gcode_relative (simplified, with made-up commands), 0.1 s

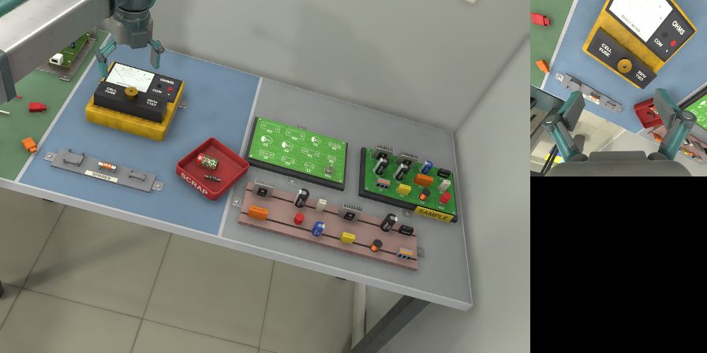R 871 -255 167, 1 0 -100, 63 -78 0, 96. Camera 56 -510 895, 66 -7 -75, 16 -96 23

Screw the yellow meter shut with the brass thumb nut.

M2
